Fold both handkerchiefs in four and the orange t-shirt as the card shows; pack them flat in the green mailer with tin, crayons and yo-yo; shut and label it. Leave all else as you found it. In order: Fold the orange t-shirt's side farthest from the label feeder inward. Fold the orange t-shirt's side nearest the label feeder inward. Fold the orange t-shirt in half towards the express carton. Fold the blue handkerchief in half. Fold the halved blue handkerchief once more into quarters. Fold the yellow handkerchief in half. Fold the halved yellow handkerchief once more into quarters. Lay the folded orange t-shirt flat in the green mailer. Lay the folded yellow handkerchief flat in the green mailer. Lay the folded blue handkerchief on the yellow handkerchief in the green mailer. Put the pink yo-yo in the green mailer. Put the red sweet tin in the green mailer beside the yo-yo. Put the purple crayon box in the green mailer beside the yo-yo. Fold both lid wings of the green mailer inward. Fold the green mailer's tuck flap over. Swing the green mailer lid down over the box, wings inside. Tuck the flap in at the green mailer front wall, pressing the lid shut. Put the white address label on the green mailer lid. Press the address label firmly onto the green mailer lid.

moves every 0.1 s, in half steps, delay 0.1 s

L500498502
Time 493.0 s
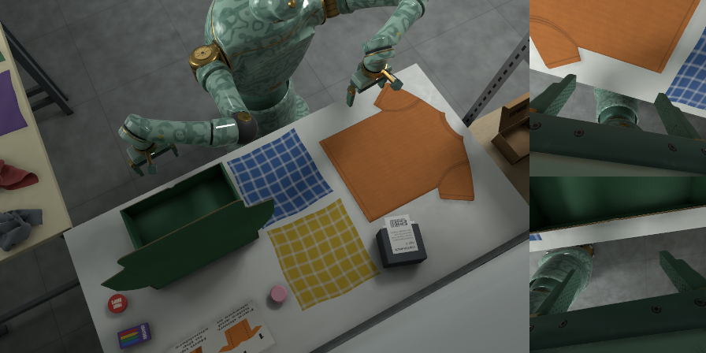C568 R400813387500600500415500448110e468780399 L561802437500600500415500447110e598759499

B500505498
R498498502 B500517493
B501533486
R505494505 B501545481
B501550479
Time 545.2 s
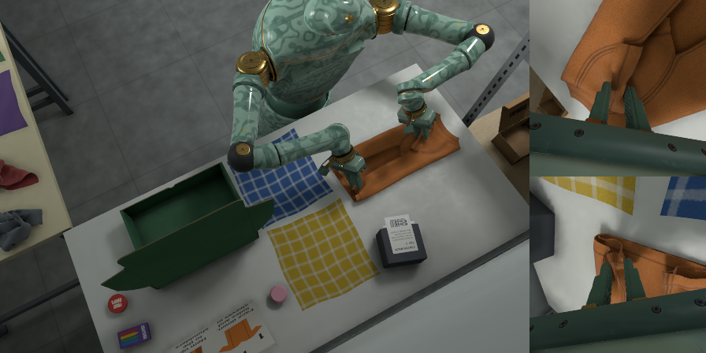C568 R557848379534586461433551554018e468793383 L615846422537590476425544549020e653791480

R494502509516508511500 L486506511511500514500
R492502510516510511500 L484506511511500514500
R492502512517510513500 L484504513509500515500
R492500512517508513500 L482502513509500517503
R492500512517508513500 L480502514509500517500
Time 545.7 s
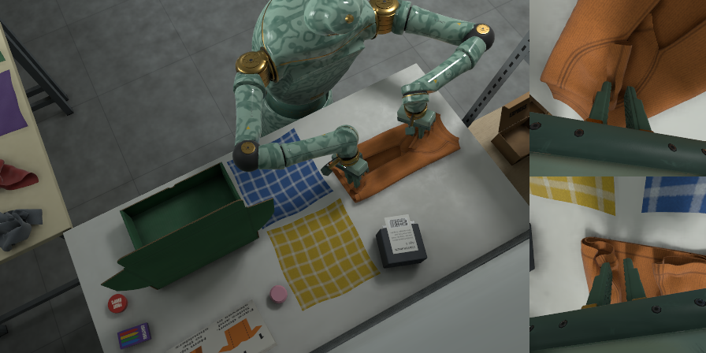C568 R555849382521594474433533566018e473791383 L612848424525596484420529553020e653793481

R492498510517510513500 L478500514508500513500
R492498510516510511500 L478498514506500509500
R494496509518510511500 L476498515506500509497
R494494509519508513500 L476498515506500509500
R495492507516508511500 L482498513506500509500
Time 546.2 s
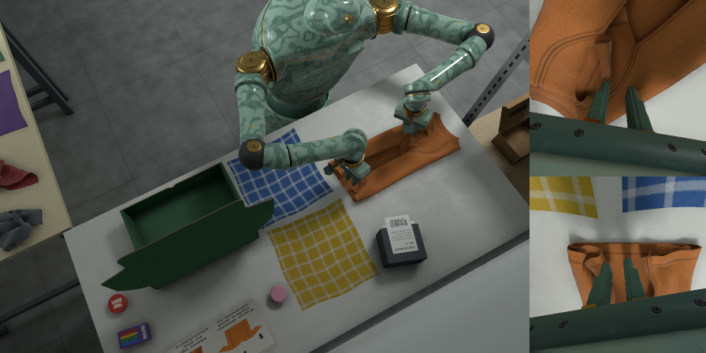C568 R553849384508599489436514576018e477790383 L606848428513599491418516554020e653793481

R495492505516510511500 L486496513506500509506
R496488503511508506500 L490490510505500507500
R500484500502506502500 L493484507503500506506
R501478496500506500500 L497472507503500506500
R505470493500506500500 L499462508503500506505
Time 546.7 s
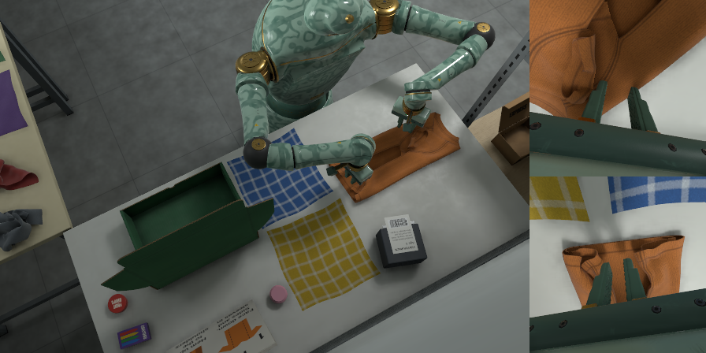C568 R552846385500600500442500581018e480788384 L602846431506600496417507555031e654792482

R506464491500506500500 L499452506503500504500
R508460490500506500500 L499444504503500504504
R508454486498506500500 L501436504503500506500
R509454484498504500500 L503438506503498506500
R507470493500502500500 L501460504
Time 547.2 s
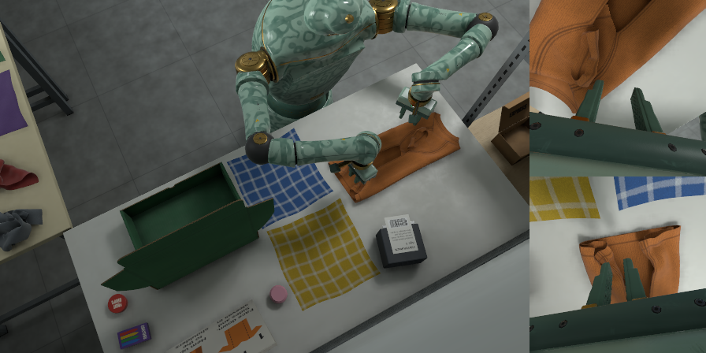C568 R554836382500600500446500584018e482782385 L602833432501600499417502555040e653783485

hold
hold
L500500502
R500498498500504500503 L498500500
R501498492500516500500 L482500491498492498500
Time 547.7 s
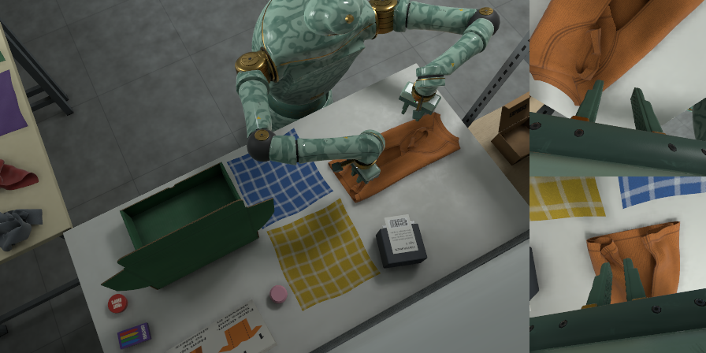C568 R555833381500600500447500585018e483780386 L603828432500600500416500554040e653780485

R503500485502528500500 L464500482498482498500
R507500480504532499500 L456498480496478499500
R507500480504534499503 L455498478493476497503
R507500482502534502500 L456500480493476497500
R505500483502534502500 L456500480494478499500
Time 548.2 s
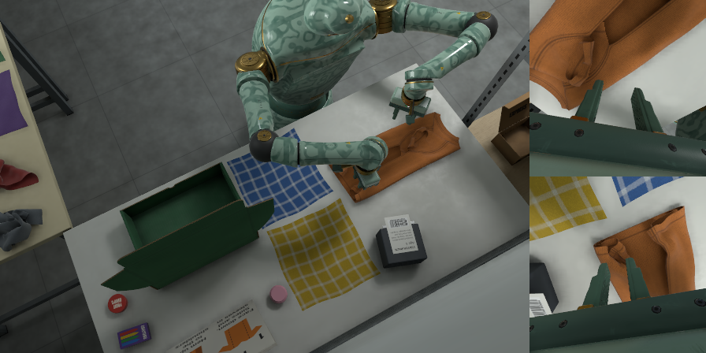C568 R556833377500600503469497595024e485781386 L594828428502600497409503541043e648777478

R503500485502534500500 L458498479494478499500
R504500487502534500503 L457500477495478497500
R504500487502534500500 L456500480495478497500
R504500489504534499500 L456500480494478499500e463486466
R504500491504534499500 L458502479494478499500e464488468
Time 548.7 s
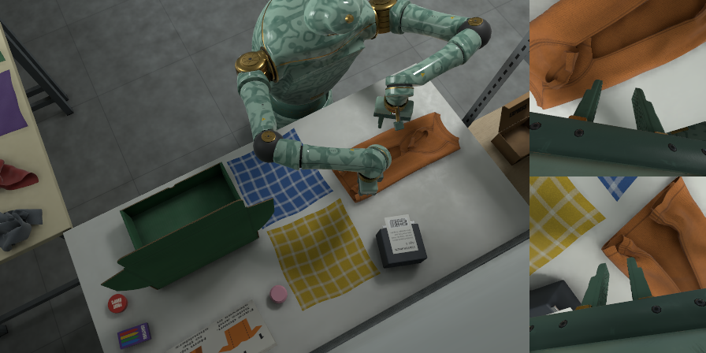C568 R558833372500600505502495600027e488782386 L582828422506600493402507520043e639771468

R503502493502534502504 L458502479494478499500e462488468
R501502496502534502500 L458500479493478497500e460488469
R501502496502534500500 L458500479493478497500e456484471
R500502498502532500500 L458502479496480499500
R500502500502532500504 L458504479498480500500
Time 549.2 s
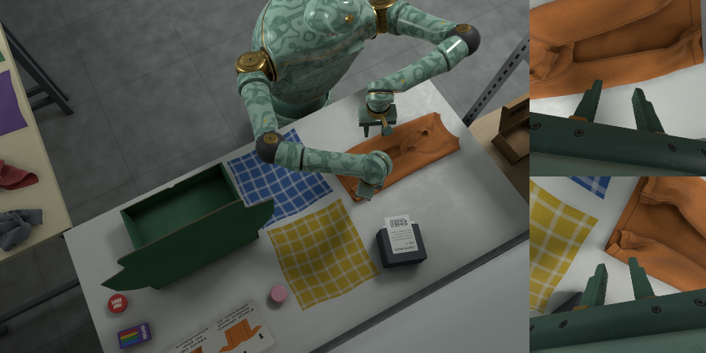C568 R559834370501600508534492594031e489784385 L570829416510599489400510498043e627767459

R500504500502532500500 L457508477498482500500
R500506500500530502500e500516498 L459510477498482500500
R500508500500530502500 L461512477498482500500
R500510500502532502505 L461514477498482500500
R500510500502532500500 L459516475498482500500
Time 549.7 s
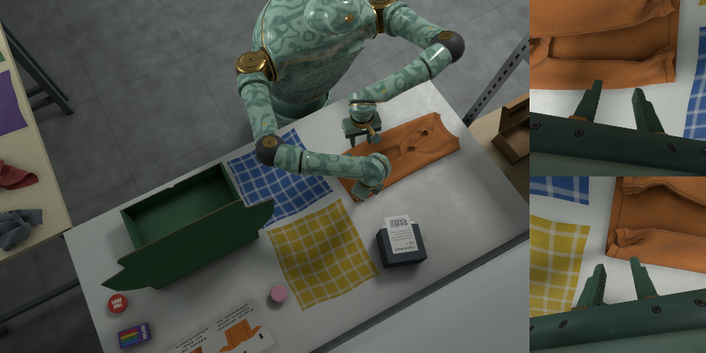C568 R559836370502600509561491579035e489788385 L559832410512599490402510480043e614765452

R500510500502532500500 L459518475496482501500
R500512502502530502500 L461520477496482501500
R500512502500530502504 L463520476498482500500
R500512502500532502500 L463522474498482500500
R498512500502530500500 L463520476498482500500
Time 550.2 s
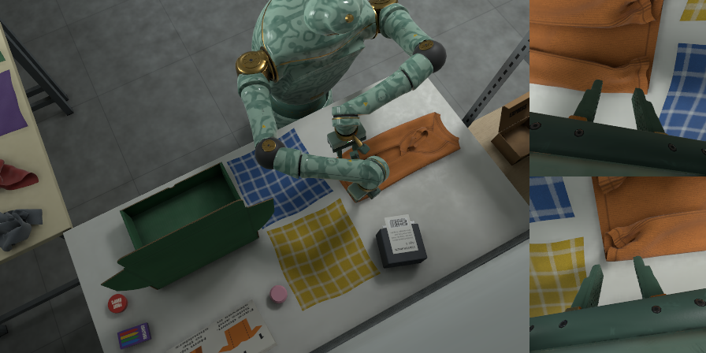C568 R559839369504599510582491557044e488791384 L548837403513599491408509463043e601767445

R498508500502518500500 L477512486
hold
L500498502498500500500
hold
R500500502 L498500500
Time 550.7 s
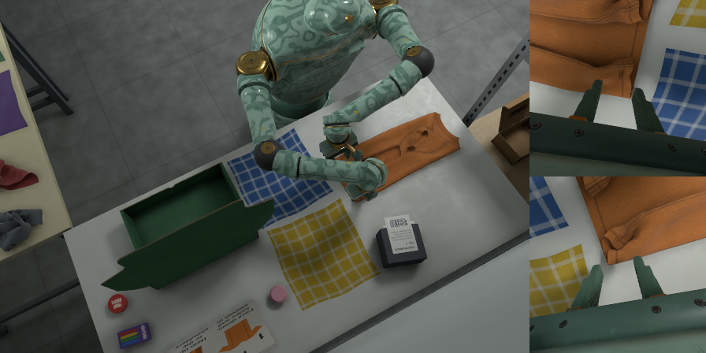C568 R559841369505599510589491545044e487793384 L543840399514599491411509455043e595769443

R500510502 L498510500
R500520502 L496520503
R498526502 L494526503
R499526504 L494526503
R501524504 L494526503
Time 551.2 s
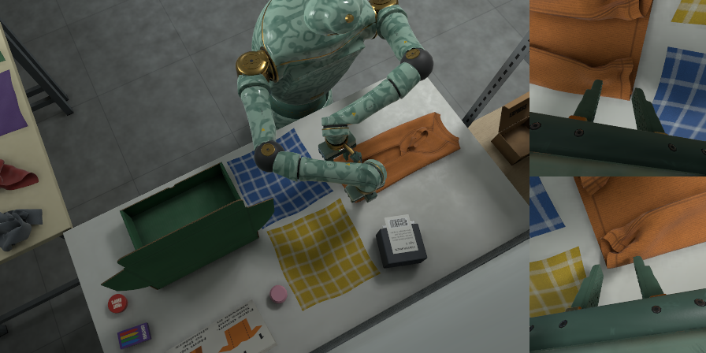C568 R559845370505599511589491545044e487796384 L542844399514599491411509455043e594771442

R500524502 L496526503
R498526502 L496526503
R498524502 L496524503
R500514502 L496514503
hold
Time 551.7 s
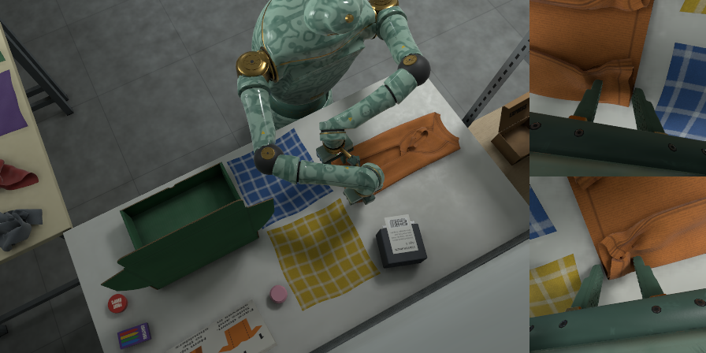C568 R559852370505599510589491545044e487800384 L541851400514599491411509455043e593776441

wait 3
R498500500
R498502500
hold
R500502500 L500504502
hold
hold
R502502502502500498493 L503504504504500497495
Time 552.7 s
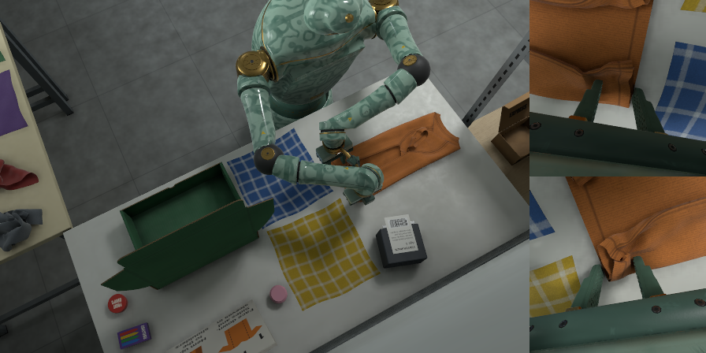C568 R559853370505599510589491545044e487801384 L541852400514599491411508455043e593776441

R505502503501500496490 L505504503505500493490
R507502505503500493492 L507504503504500491500
R507502505505500493490 L507504505503500493492
R507502505505498493500 L509504504503500493500
R509502504503498493494 L509502504505500493494
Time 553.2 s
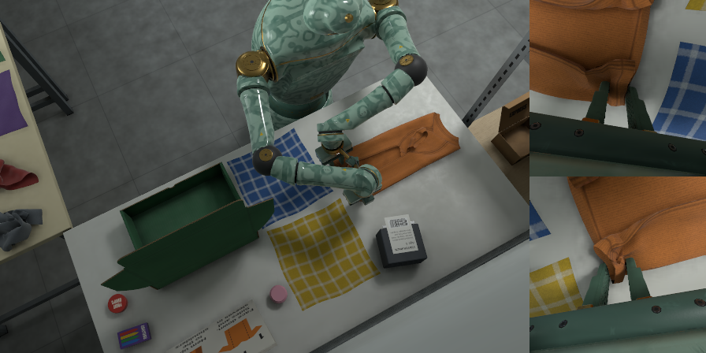C568 R560853371509599513589486544024e486802384 L542852400518598493411514456025e591775440

R509504504502500491500 L509504504504500491500
R509504504502500491494 L507502505504500491493
R507504505505500493500 L507502505503500493500
R509504504505500493494 L509502502503500493494
R509504504501500496494 L509502502503500495494
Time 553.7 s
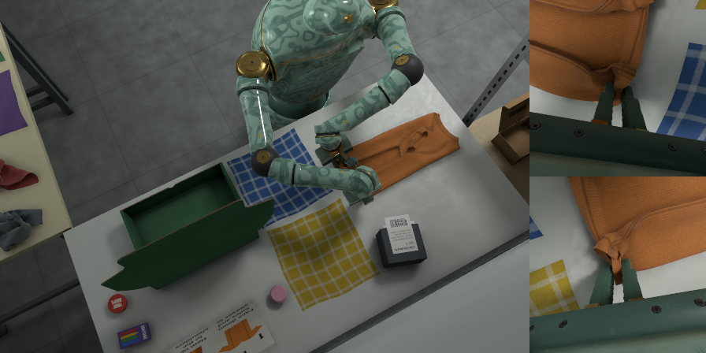C568 R561853372516597516587479544006e484804383 L543852401525597497413521456006e589775440

R505504503 L505502503
R505502503 L505502503
hold
hold
hold
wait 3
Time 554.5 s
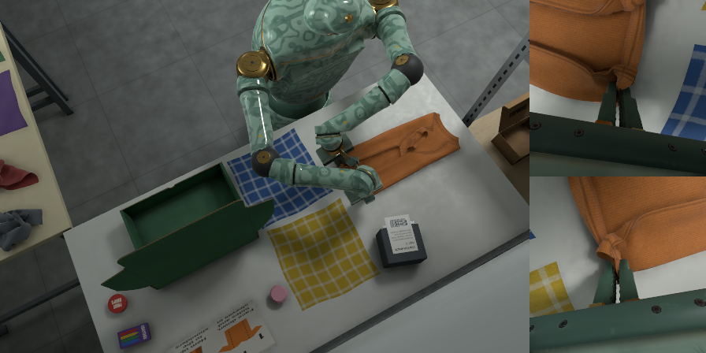C568 R563853372517597516587478544006e484805383 L544852402526596498413523456006e588774440

R500492500500500502500 L502490502498500502500
R500480502499500504500 L502478502497500505500
R503470504497500507500 L503472504497500505500
R503466504497500507500 L503470504497500505500
R505468503497500505500 L505468503497500505500
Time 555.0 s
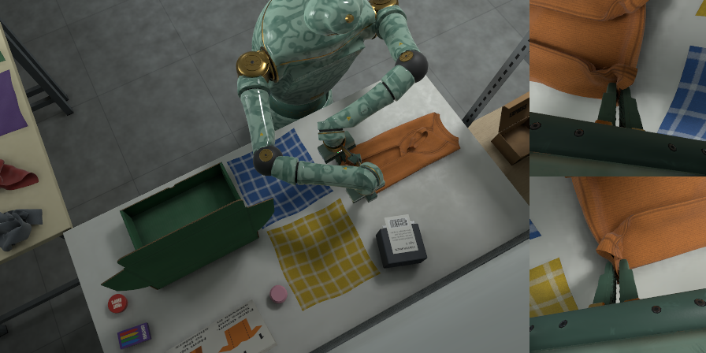C568 R563848373514598515588481544006e486802384 L545847402523597496412519456006e591772442

R507468503497500505500 L507468505499500506500
R507466505497500505500 L507468507499500506500
R507466507497500505500 L509466506497500505500
R509464506497500507500 L510464508497500505500
R512462508497500507500 L514462508497500507500
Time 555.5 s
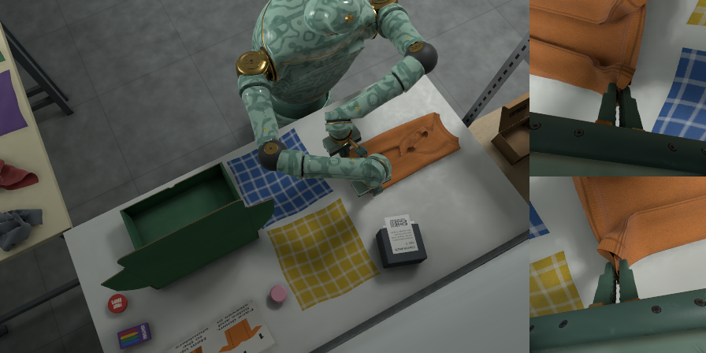C568 R565840373509599512588486545006e490795384 L547838403518598493411513455006e596767445

R516460511497500507500 L518460511497500507500
R521458512495500507500 L521460514497500507500
R523460512495500507500 L523462516497500507500e542488521
R523464512497500507500 L525464516497500507500
R523468512497500507500 L525468514497500507500
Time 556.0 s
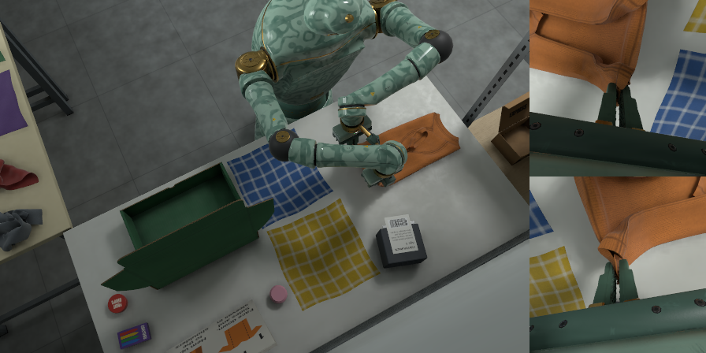C568 R570829376503600509589494545006e499785388 L553828406512599490411506455006e606761450

R523468514495500507500 L523470514497500507500
R523470516495500507500 L526472518497500507500
R525474516497500507500 L528474517497500507500
R526476518497500507500 L528476517497500507500
R525478516495500507500 L527480515497500507500
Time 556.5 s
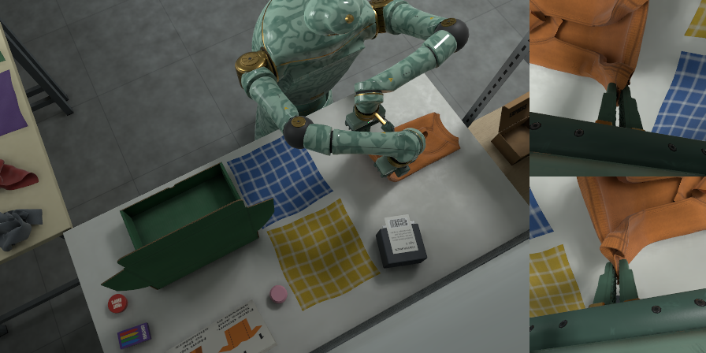C568 R577821380496600506589501545006e509778394 L560820410505599487411499455006e617758457

R516486509 L516488511
L505496505
hold
R498500500
hold
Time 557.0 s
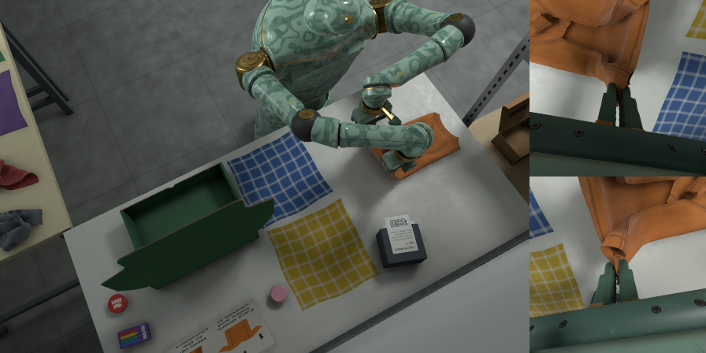C568 R580819381494600504589504545006e515776398 L563818412503599486411497455006e622758461

hold
hold
R512494508 L514494508
R525488516498500500500 L527488515498500502500
R532486521496500501500 L534486520
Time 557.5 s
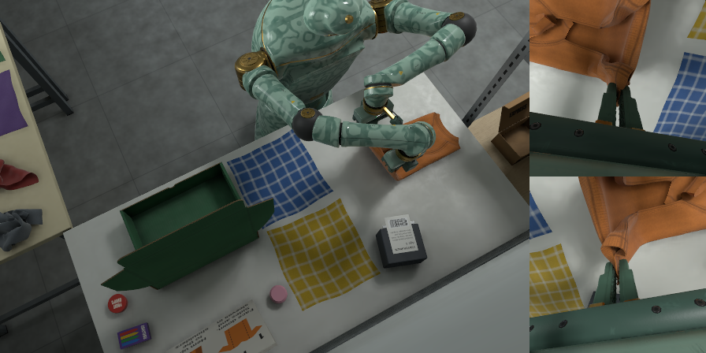C568 R581818382494600504589504545006e516775399 L565818413503599486411497455006e623758462

R532486519496500501500 L532486521498500502500
R530486517496500501500 L532486519
R530486517496500501500 L532486519500500502500
R530486519496500501500 L532486519
R528486517496500501500 L530488517498500502500
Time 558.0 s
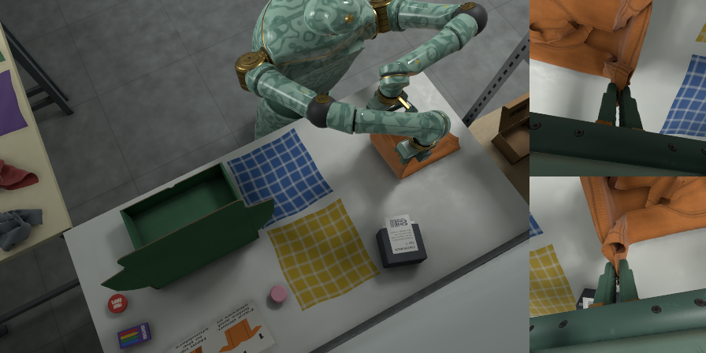C568 R590815387493600501589506545006e526774408 L575814418501599485411494455006e631758470

R516490511 L518492511
hold
hold
hold
hold
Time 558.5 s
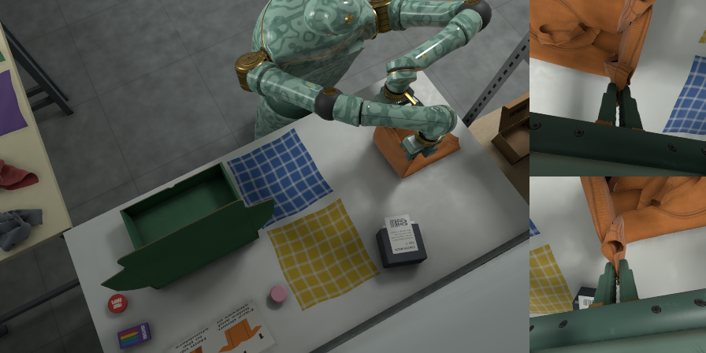C568 R593813388493600500589507545006e531774414 L578813419500599484411493456006e635758474

hold
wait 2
R498500498 L496498501 B500501500
R495500497 L494498499 B500502500
R493498497 L493498497 B500504500
R491498498 L491500496 B500505500
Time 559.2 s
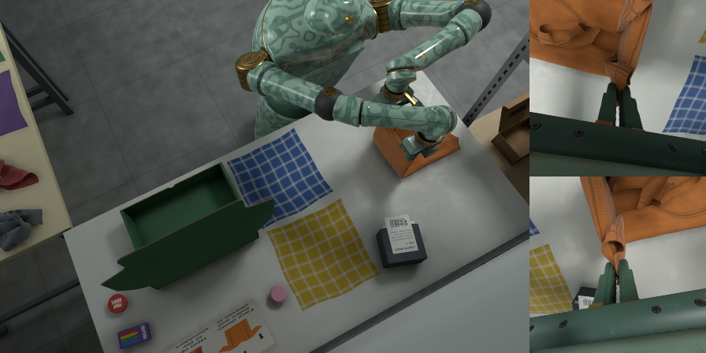C568 R593814388493600500589507545006e531774413 L578813419500599484411493455006e635758473

R489498496 L489500496 B500506500
R485498495 L487498496 B500506500
R485498495 L485498495 B500507500
R482498493 L482498493 B500509501
R480500491 L482498491 B500510501
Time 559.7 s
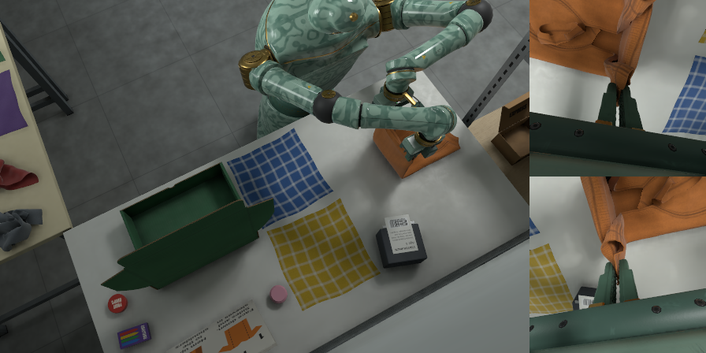C568 R593814388493600500589507545006e530773411 L577813419500599484411493455006e635757473

R480500491 L480500491 B500511500
R478498490 L476500490 B500511500
R476498490 L476498490 B500512500
R474498489 L475498488 B500513500
R474498489 L474498489 B500514500
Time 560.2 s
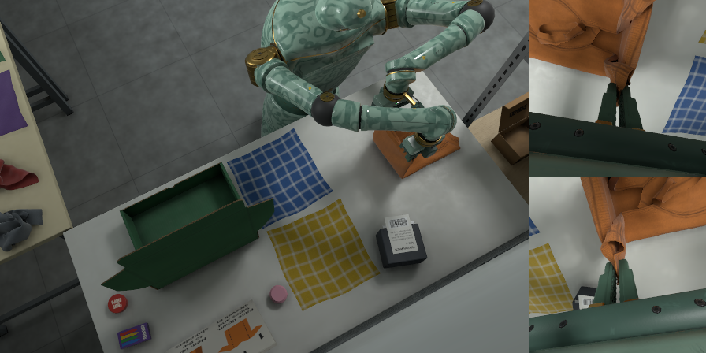C568 R593814388493600500589507545006e529772408 L577813419500599484411493455006e636756471

R474498489500500502500 L473498487 B500514501
R471498487 L471498487 B500515501
R469498485e470506479 L469500487 B500515500
R469498485 L469500485 B500516500
R469500485 L469498485 B500516500
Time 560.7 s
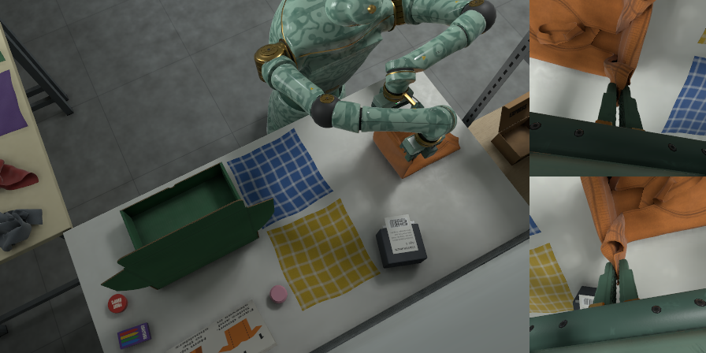C568 R593813388492600500589507545006e528772406 L577813419500599484411493455006e636755470

R469498487 L471498487 B500517500
R467498488 L469498485 B499517501
R467498486500502500500 L467498486 B499517501
R467498484 L467498486 B500517501
R468498483 L469498485 B500517500
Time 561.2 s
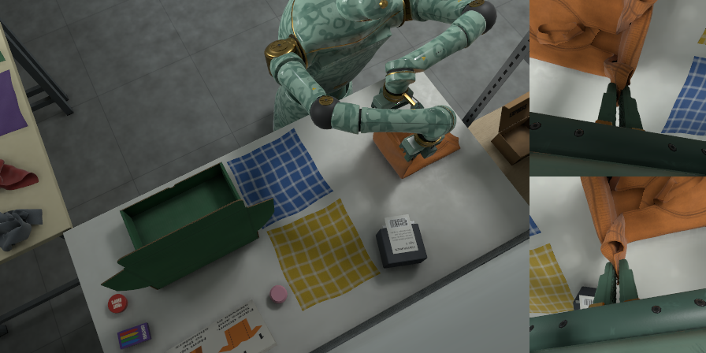C568 R592814388492600500589507545006e528772406 L577813419500599485411493455006e637755470

R469500485 L468500483 B500516500
R467498486 L467498486 B500516500
R467498486 L467498486 B500516501
R469498487 L471498485 B500516501
R471498487 L471498487 B500516500
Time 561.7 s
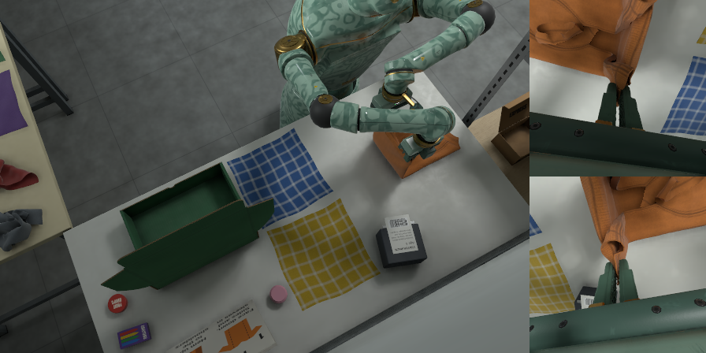C568 R592814388492600500589507545006e528772407 L576813419500599485411493455006e636756470

R471498485 L469500487 B500516500
R471498487 L471500487 B500515500
R474498489 L474498489 B500514500
R474500489 L474498489 B500513501
R475498488 L475498488 B500513501
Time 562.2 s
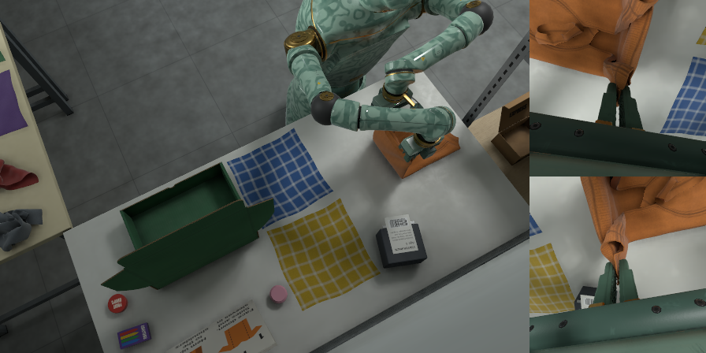C568 R592814388492600500589507545006e529771409 L576813419500599485411493455006e635757470

R478498490 L478498490 B500512500
R478498492 L480498491 B500511500
R478498492 L480500491 B500510500
R482498493 L482498491 B500509500
R484498493 L482498493 B500508500
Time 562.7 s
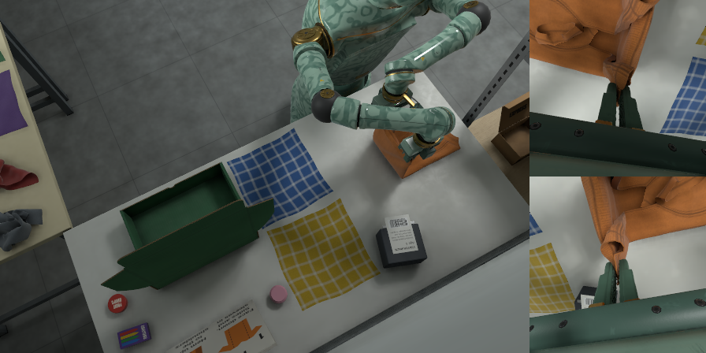C568 R592814387492600500589507545006e529771411 L576813418500599485411493455006e634759472

R485498495 L485498495 B500508500
R487500496 L487500496 B500507500
R491500498 L491498498 B500505501
R491498498 L493498497 B500504501
R493498497 L494498499 B500503500
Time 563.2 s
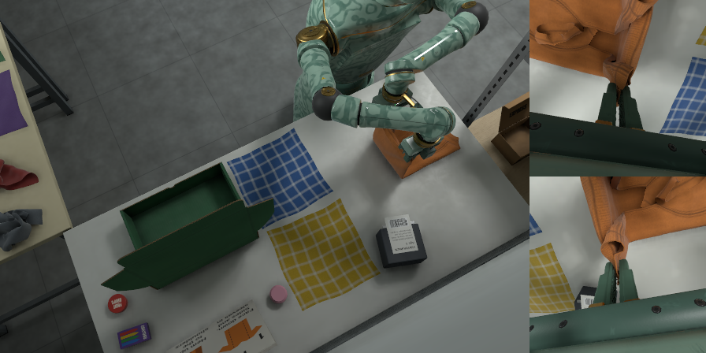C568 R592814388492600500589507545006e530771412 L576813418500599485411493455006e633760472

R496498499 L496498501
hold
L498500500
hold
hold
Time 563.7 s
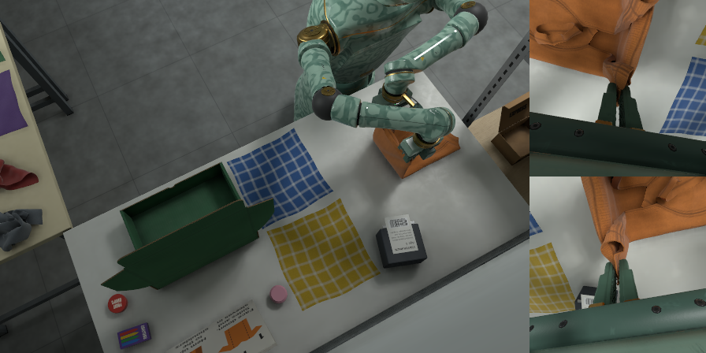C568 R591814387492600500589507545006e530771413 L576813418500599485411493455006e633760473

hold
hold
R527498515498500502500 L525500516498500502500e540506497
R554500529497500505500 L550500527497500505500e578506502
R565500533497500507500 L563500531497500507500
R559500532497500505500 L556500530499500504500
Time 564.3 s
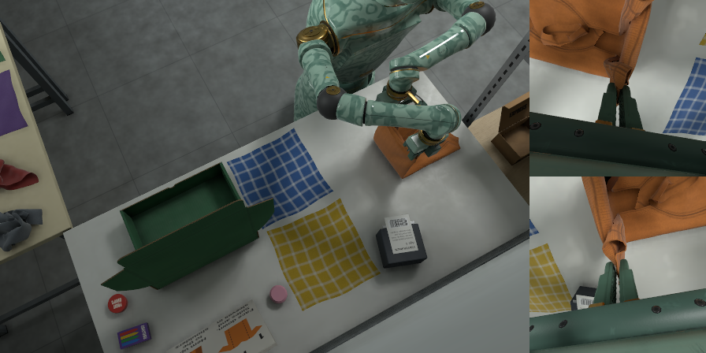C568 R597814390490600499589509545006e535771413 L581813421498599483411491455006e642761473

R552500529497500505500 L548500528499502504500
R550502527497500505500 L545502526499502504500
R547504526497500505500 L545506524497500507500
R543508525497500507500 L541508523497500507500
R540514521497500507500 L538514521499500506500
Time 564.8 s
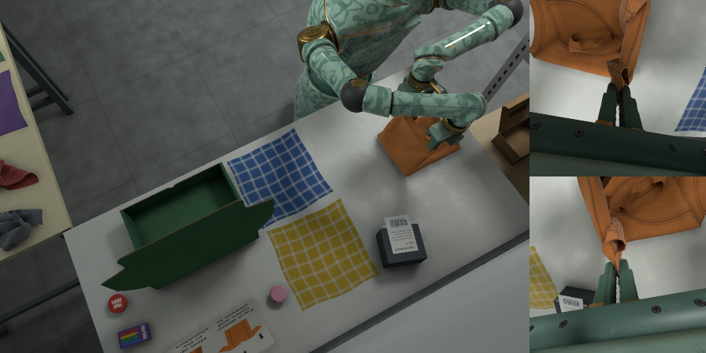C568 R612814398485599496588515545006e551770418 L595814428493598480412485456006e661761478

R538520521497500505500 L538520519499500504500
R536524520497500505500 L536524518497500505500
R536524518497500505500 L534526518497500507500
R534526518495500505500 L532528519497500507500
R532528517495500505500 L530530517497500505500
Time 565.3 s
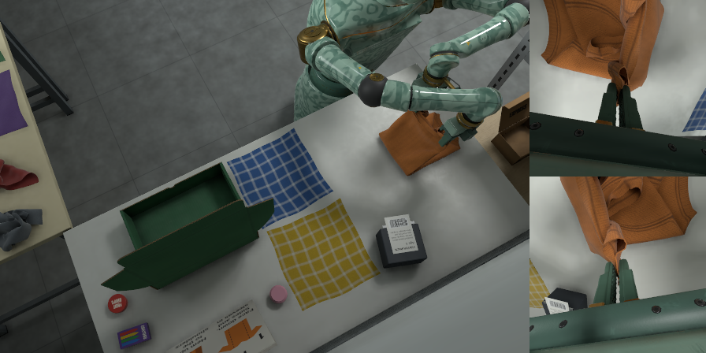C568 R623820403479598494587521544006e564773424 L606819433487597478413478456006e675766484

R532530517497500505500 L529530515499500504500
R532532517497500507500 L531532515499500504500
R530534517497500507500 L530536517497500507500
R528536517497500505500 L527538515497500507490
R525536514497500505500 L523536512499500504500
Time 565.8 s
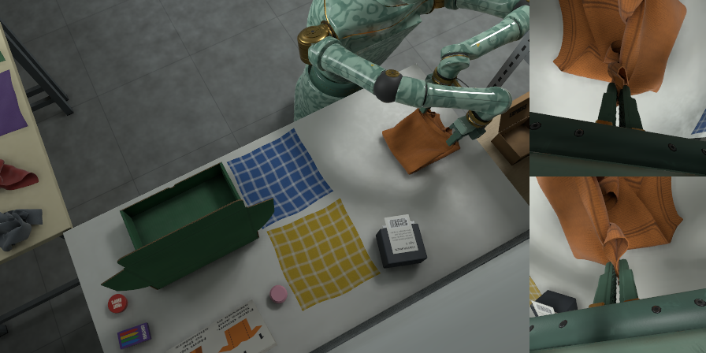C568 R632829407474596491586528543006e576778430 L614828437482595475414473457006e686774489

R520534511497500505500 L520534511499500504500
R516530509 L516530509497500505500
R513526506498500502500 L514528508
R509524504498500502500 L509526506498500502500
R507522505496500503500 L507524507498500502500
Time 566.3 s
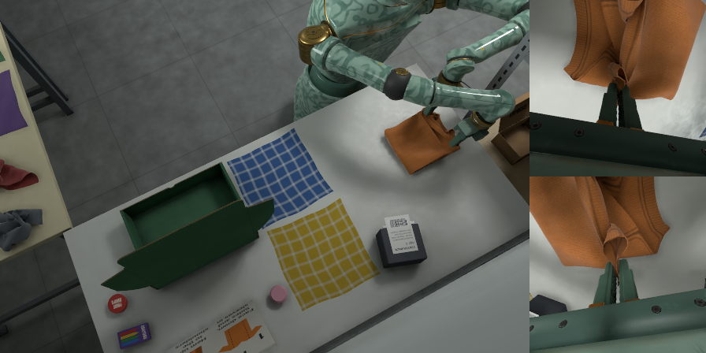C568 R637839410470595489585532543006e584786436 L620838440478594474415468458005e693782494

R507520505 L505520505498500502500
R505518503498500502500 L503518504499500504500
R500510502
L500502502
hold
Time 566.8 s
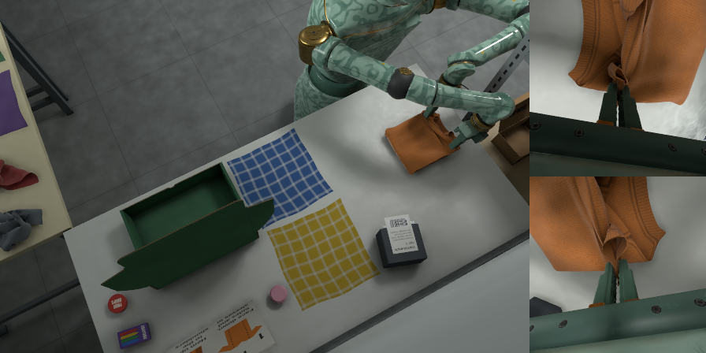C568 R639844411468594488584534542006e587790439 L621843441476593473416466458005e696787496

R500498502
hold
hold
R498504502 L505504503
R500508502 L513508506
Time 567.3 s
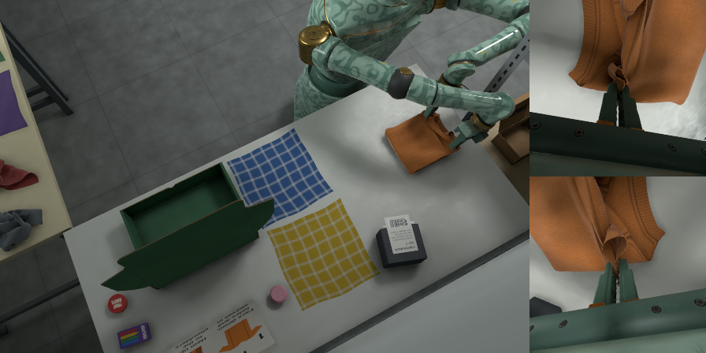C568 R639844411468594488584534542006e587790439 L621843441476593473416466458005e696787496

R502508502 L516508507
R502506502 L514506508
R503504504502500498500 L509504506501500496500
R505504503503500493515 L507502505505500493516
R507502503504500491500 L507502505507500493500
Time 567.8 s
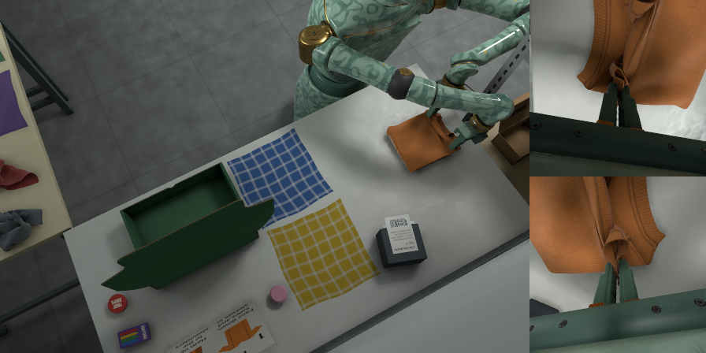C568 R639846411468594488584534542006e588791440 L625845442477593473416467458005e698788498

R509502506504500491500 L509502504507500493500
R514502510504500489500 L514500508506500491500
R518502511506498487500 L516500511508500488500
R523500512506498487500 L521500512508500488500
R527500513506500487500 L527502513508500488500
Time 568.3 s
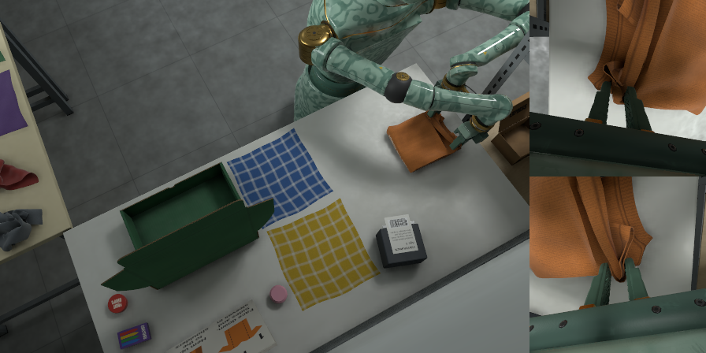C568 R643847413478597492587523544021e585791436 L628846444485597479413477456021e696785497

R529500515505500485500 L529500515510500488500
R525500516505500485500 L525500514510502488500
R520500511506500487500 L520500511508502486500
R516500507506500487500 L516498507508500486500
R509490506504500489500 L507490507506500491500
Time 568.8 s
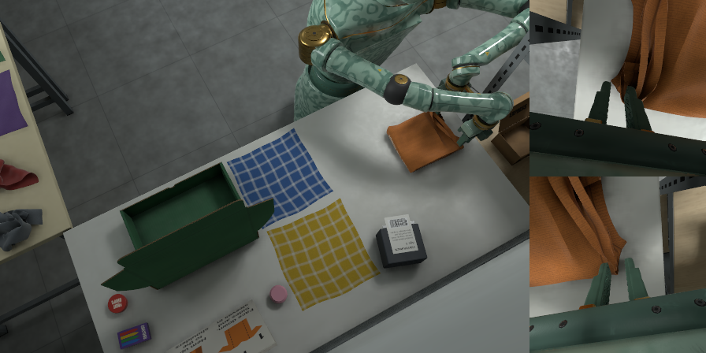C568 R650848417491600498589510545021e585792436 L635847447496599487411491456021e695781497

R503480504502500491500 L501480506505500493500
R503470504501500492500 L499470508503500493500
R500464502501500492505 L498464509503500493505
R496462499501500496500 L493462507501500496500
R491460498502500500504 L489462506498500498505
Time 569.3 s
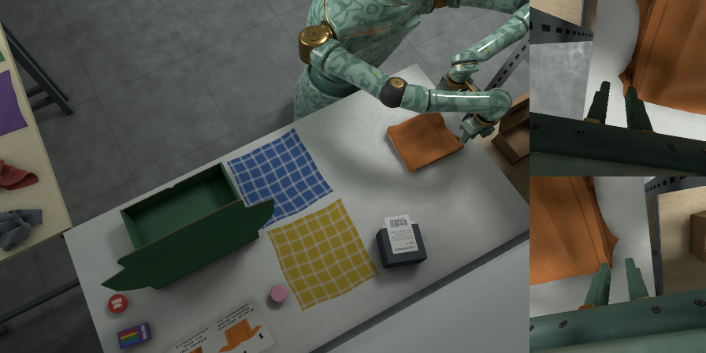C568 R651842417499600500589501545026e581790432 L636841449503600492411499455026e692774497

R487458494502500502500 L487460504498500498500
R480458491502500502505 L483456505498500498505e488474502
R473456487502500502500 L476454504498500498500e484472499
R468452483502500502505e477478486 L472452503498500498504e479466498
R464448482 L470448501496500499500e475464498
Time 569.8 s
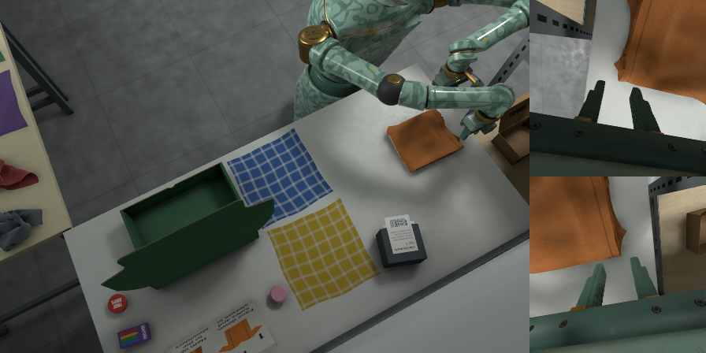C568 R647831415499600502589500545035e578783430 L632830450505599490411500455036e689767497

R464450482502500502500 L470450501496500499500
R477468488 L480468502
R491490498
hold
hold
